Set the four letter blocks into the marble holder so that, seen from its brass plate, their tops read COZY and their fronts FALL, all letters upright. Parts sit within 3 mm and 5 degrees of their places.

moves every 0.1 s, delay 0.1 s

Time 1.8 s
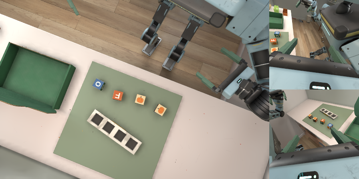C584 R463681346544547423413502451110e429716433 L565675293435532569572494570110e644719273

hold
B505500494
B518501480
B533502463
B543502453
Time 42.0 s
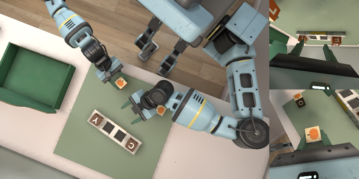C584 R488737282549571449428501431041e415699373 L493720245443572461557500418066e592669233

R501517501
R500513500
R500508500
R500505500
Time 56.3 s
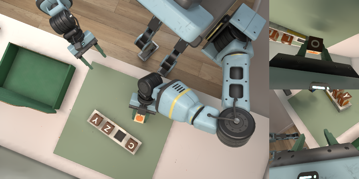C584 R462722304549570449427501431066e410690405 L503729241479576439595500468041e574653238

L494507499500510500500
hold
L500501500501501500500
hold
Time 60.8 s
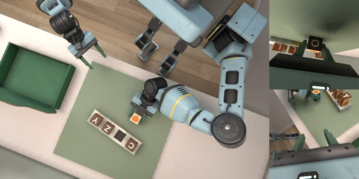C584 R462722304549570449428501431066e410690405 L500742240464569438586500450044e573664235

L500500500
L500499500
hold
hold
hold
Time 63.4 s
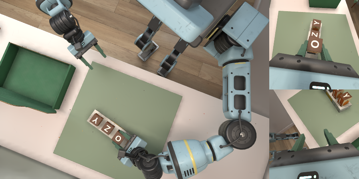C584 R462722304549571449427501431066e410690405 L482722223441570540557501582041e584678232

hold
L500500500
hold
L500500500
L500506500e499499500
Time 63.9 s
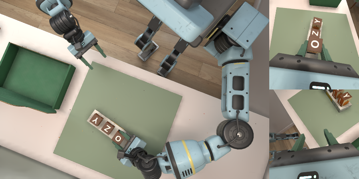C584 R462722304549570449428501431066e410690405 L482724223442571540557500582041e584679232

L501512500
L501517500
L501520500
L500519500
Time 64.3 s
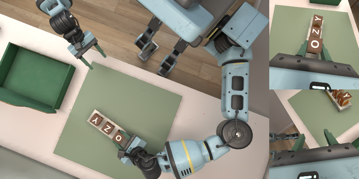C584 R462722304549570449428501431066e410690405 L482728223442571540557500582041e584680232

L500516500
L500512500
L500508500
L500505500
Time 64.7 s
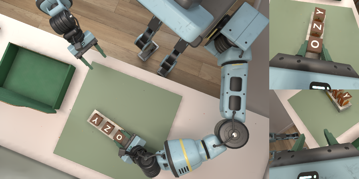C584 R462722304549570449427501431066e410690405 L482736223442571540557500582041e583684232

L500504500
hold
hold
L500501500500500499510
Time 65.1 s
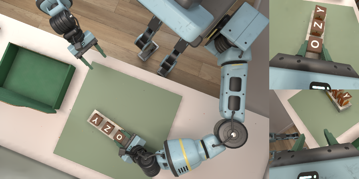C584 R462722304549570449428501431066e410690405 L482737223441571540557500582041e583684232

L500501500500500499508
hold
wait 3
L501496499
L504491497
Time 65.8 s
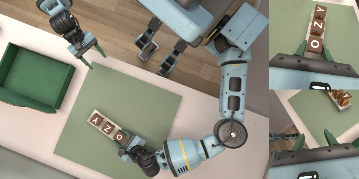C584 R462722304549570449428501431066e410690405 L482737223442571540557500582049e583684232

L508482495
L510474493
L507463494
L503455496500500500540e504478501
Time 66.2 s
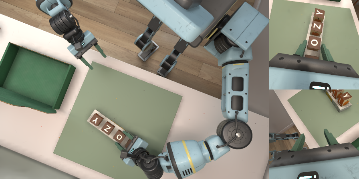C584 R462722304549570449428501431066e410690405 L485728220442571540557500582049e586679232

L499454498500500500540e498476501
L497460499500500500540
L497473500500500500538
L498484500
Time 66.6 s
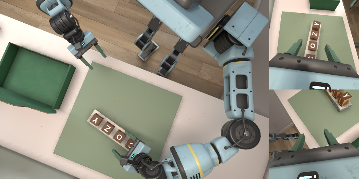C584 R462722304549570449427501431066e410690405 L485711220442571540557500582086e586672232

L499493500
hold
hold
hold
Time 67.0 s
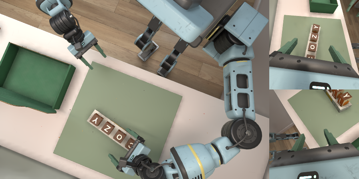C584 R462722304549570449428501431066e410690405 L485707220442571540557500582110e585671233

hold
hold
hold
hold
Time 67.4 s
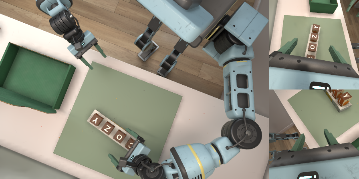C584 R462722304549570449428501431066e410690405 L485707220442571540557500582110e585671233

hold
hold
hold
hold
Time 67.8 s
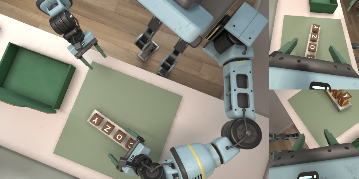C584 R462722304549570449428501431066e410690405 L485707220442571540557500582110e585671233

done
